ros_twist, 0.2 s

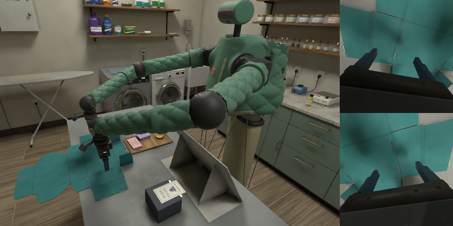R 926 -3 73, -3 10 -99, 23 -97 -10, 99. L 867 241 74, 2 -10 -99, 23 -97 10, 98. Base. Camera 782 1048 715, -26 -86 -44, -96 28 3

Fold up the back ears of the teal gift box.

right_twist: {linear: {x: 0.218, y: -0.009, z: -0.045}, angular: {x: -0.10, y: -0.03, z: 0.00}}
right_gripper: {position: 0.104}
left_twist: {linear: {x: 0.190, y: 0.105, z: -0.044}, angular: {x: 0.12, y: 0.04, z: 0.00}}
left_gripper: {position: 0.104}
cmd_vel: {linear: {x: 0.000, y: 0.000}, angular: {z: 0.00}}
